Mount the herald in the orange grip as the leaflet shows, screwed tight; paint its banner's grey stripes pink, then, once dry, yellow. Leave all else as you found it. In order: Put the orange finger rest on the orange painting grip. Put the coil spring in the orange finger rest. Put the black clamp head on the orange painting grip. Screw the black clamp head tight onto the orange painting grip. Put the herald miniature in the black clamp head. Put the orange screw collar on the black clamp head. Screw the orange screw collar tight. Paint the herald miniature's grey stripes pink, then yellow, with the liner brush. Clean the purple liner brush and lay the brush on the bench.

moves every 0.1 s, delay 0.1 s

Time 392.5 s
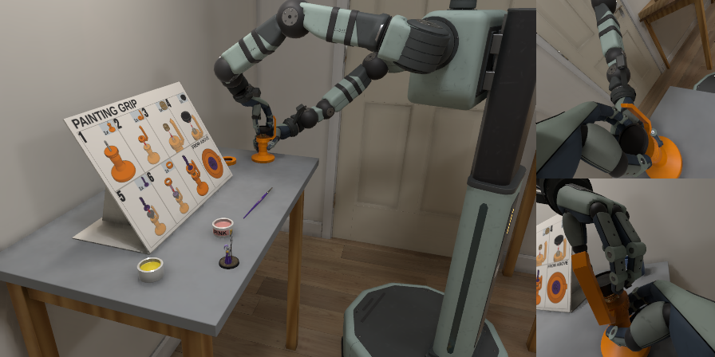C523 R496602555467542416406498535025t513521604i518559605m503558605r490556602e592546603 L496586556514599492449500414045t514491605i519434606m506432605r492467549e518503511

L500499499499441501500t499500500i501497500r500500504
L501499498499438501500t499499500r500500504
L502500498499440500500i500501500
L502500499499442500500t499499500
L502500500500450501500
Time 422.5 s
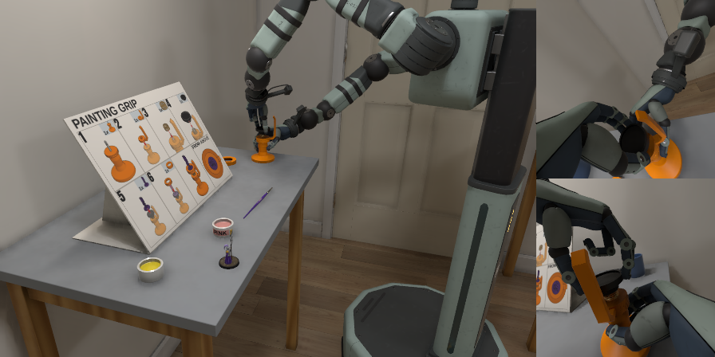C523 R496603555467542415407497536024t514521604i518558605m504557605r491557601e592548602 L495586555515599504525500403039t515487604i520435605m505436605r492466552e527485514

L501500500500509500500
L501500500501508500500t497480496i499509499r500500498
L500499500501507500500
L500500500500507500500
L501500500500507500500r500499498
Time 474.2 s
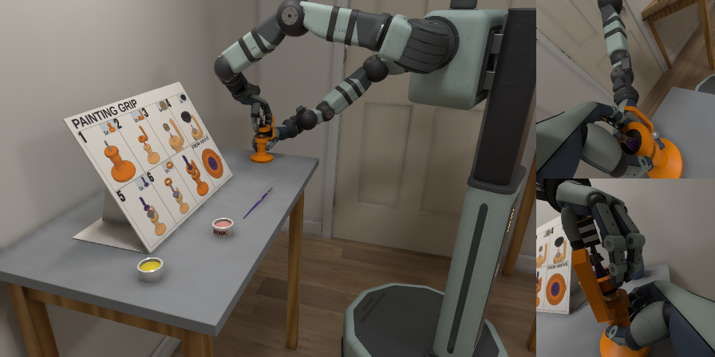C523 R495602555466541416407495536025t513521605i519559605m503557605r490556602e592548601 L495585556513599490439500421048t514493605i520432605m505431605r492466550e517505509

hold
L501499499500502500500t497487499r500499498
hold
L501499500
hold
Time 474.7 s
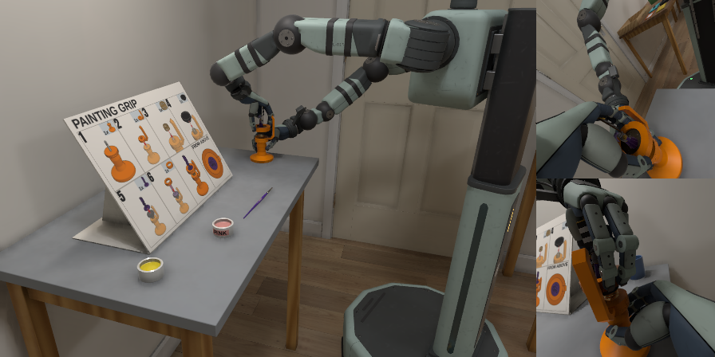C523 R495602555465541416407495536025t513521605i519559605m503557605r490556602e592548601 L495585555511599488425500433048t513492605i520431605m505430605r492465548e515515508

Lt498489499r500499499
Lt499495500i500503500m500503500
L502499500500499500500t500501500i500499500m500499500r500501500
L501499500500498500500r500501501
L501499501500496500500t500501500
L502499502500485500500t500501500i500499500m500499500e502480502
L502499502499471500500t500502500i500499500m500498500
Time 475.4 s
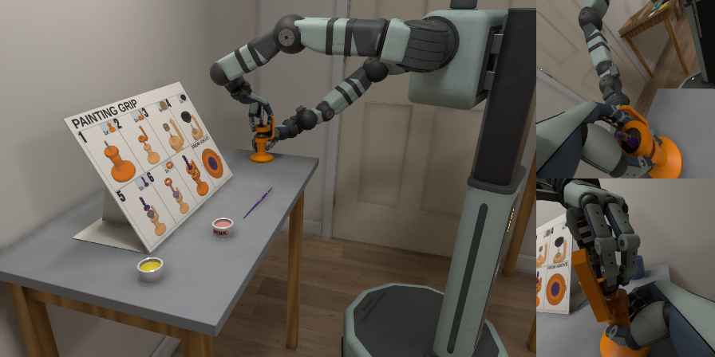C523 R495602555466541416407495536025t513521605i519559605m503557605r490556602e592548601 L494585555511599489427500431052t514493605i520429605m505428605r492465548e515515508

L502498500499461500500t500504500i500497500m500496500
L501498500500453500500m500497500
Ri499491498m501497500 L500499500500444500500t500503500
L500500499499439500500t499500500i500498500r500500502
L501500498498439500500r500501504
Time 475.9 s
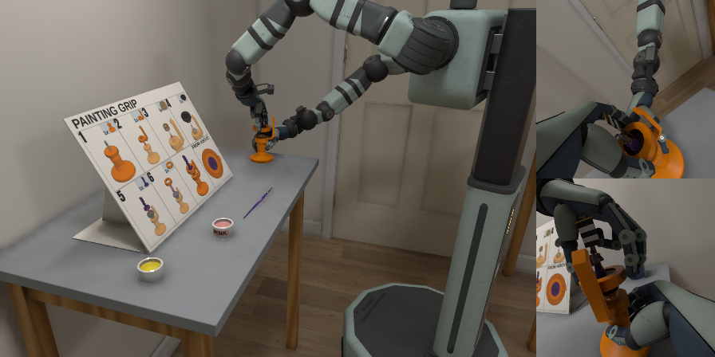C523 R495602555466541416407495536025t513521605i519559605m503557605r490556602e592548601 L494585556516599499492500400059t513498605i520427605m505425605r492465548e522491511

L502499498499440500500r500501505
L502500499499443501500t500499500r500501505
L502500500499456501500
L502499501500478501500
hold
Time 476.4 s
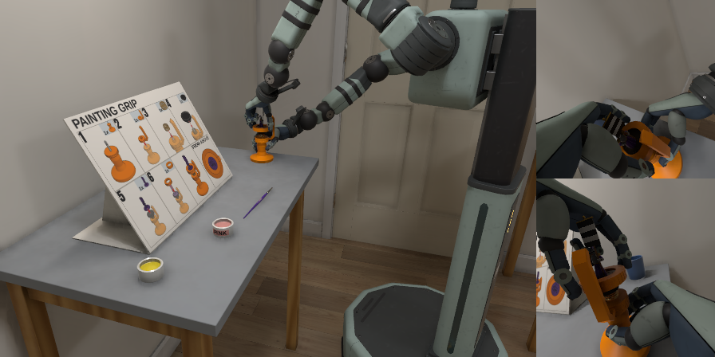C523 R495602555466541416407495536025t513521605i518559605m503558606r490556602e592548601 L494585555510599512579500439059t513497605i520425605m505425605r492467554e536477519

hold
L500501500i500502500m500502500r500500501
L501501500500501500500t500496500i500505500m500505500
L501501500500502500500i500505500
L501500500500502500500i500505500m500505500
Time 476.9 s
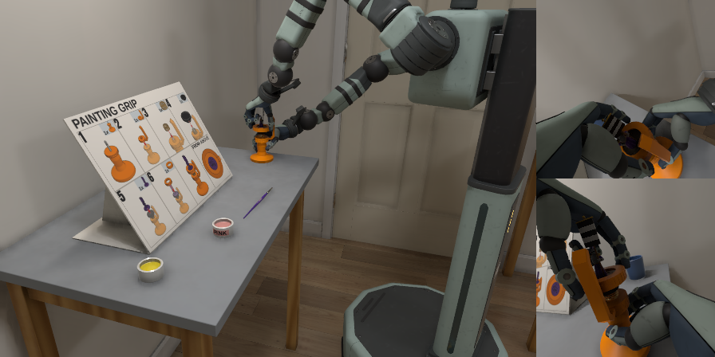C523 R495602555466541416407495536025t513521605i518559605m503558606r490556602e592548601 L494585555509599513582500443057t513496605i520427605m505427605r492467555e537476520

L500499500500503500500t500501500i500505500m500505500
L500499500500507500500i500505500m500505500
L500500501500525500500t500497500i500501500m500501500
L501499501500545500500t500487500i499503500m500503499r500500498
L501499500501557500500t500480498i499506499m500506498
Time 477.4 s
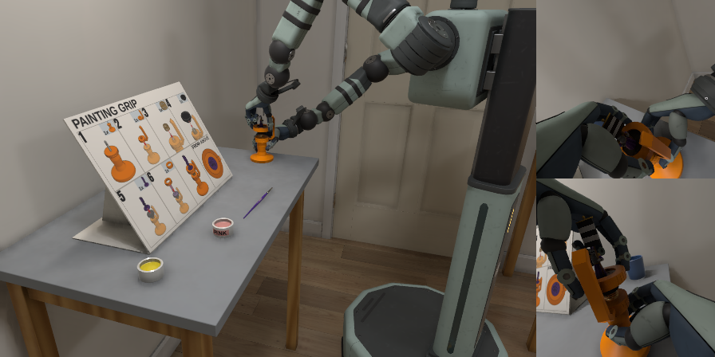C523 R495602556466541416407495536025t513521605i518559605m503558606r490556602e592548601 L494585556511599511572500430051t513496605i520432605m505432606r492467556e534478517

L500499501502561500500t500479498i499508499m500508498r500500497
L501499501502561500500i499510499m500510498
L501499502501560500500r500500498
L502499501501553500500r500500498
L502499500501546500500r500500498
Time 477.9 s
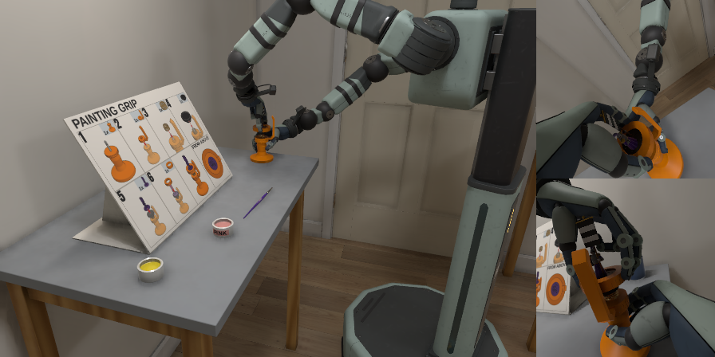C523 R495602556465541416407495536025t513521605i518559605m503558606r490556602e592548601 L494585556516599496475500403048t514493605i520432605m505432605r492467553e520495510

L502499500500541500500
L500499499500528501500t498481498r500500498
hold
L501499499500502500500
Lr500499498
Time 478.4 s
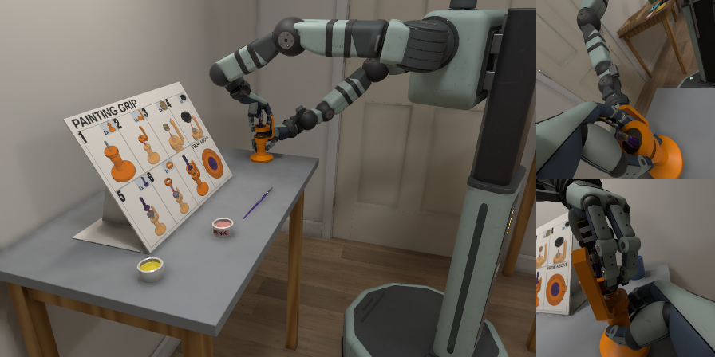C523 R494602555465541416407495536025t513521605i518559605m503558606r490556602e592548601 L494585556510599488425500434048t514492605i520432605m505431605r492467550e515516508

hold
Rt501513496m500496498
R503504500t502520493i499486496m500494497r500499500
R503507500t502522492i499485495m500493497 Lr500499499
Rt501523493i499484496m501492498
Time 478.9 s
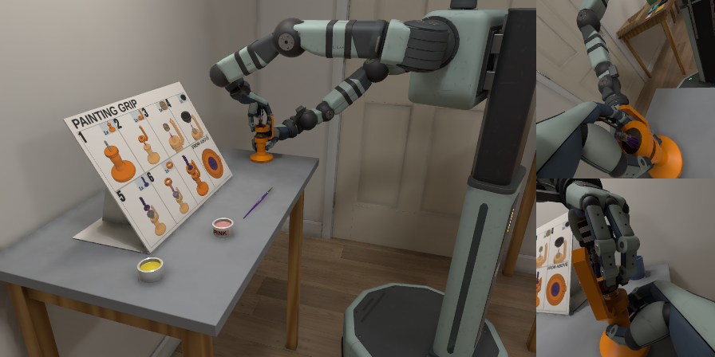C523 R494602555465541416407495536024t514522604i518559605m503557605r490556602e592548601 L494585556511599488425500434048t513492605i520432605m505431605r492466548e515517507

Rt501523492
hold
hold
R503508500
R503509500
hold
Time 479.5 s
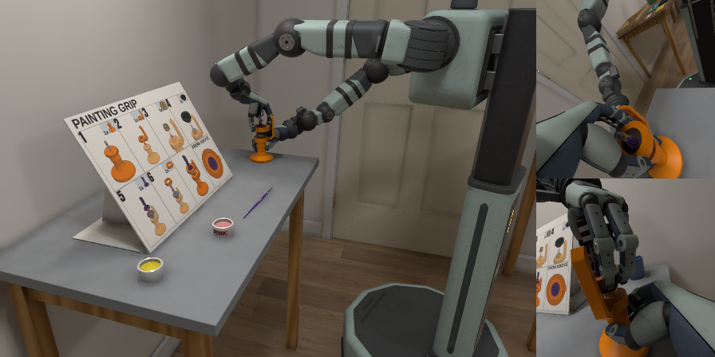C523 R495603555465541416407494536024t515522604i518559606m504557605r491556601e592549601 L494585555510599488425500434048t513492605i520431605m505431606r492465547e515517507

hold
L501500500500500500500
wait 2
Rt499523492i499485495
Lt499485498i499509499m501509498r500499500
L501499500500498500500t500494500i500504500m500504500
L501499501500497500500t500501500i500499500m499500500r500501500
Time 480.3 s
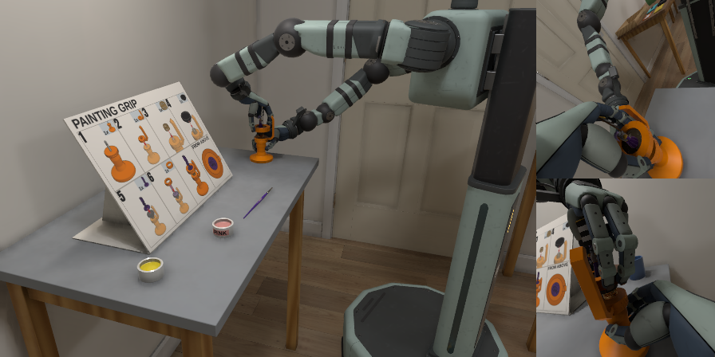C523 R494603555465540416407494536024t514522604i518559605m504557605r491556601e592550600 L494585555510599488424500435048t513492605i520431605m505431606r492464547e515517507

L501499501500496500500m499500500r500501500
L501499500500494499500t500501500m500499500
L502499501500484499500t500501500i500499500e503477502
L502500501499470499500t500502500i500498500m501498500
L501499501499460500500t500504500i500496500m500496500
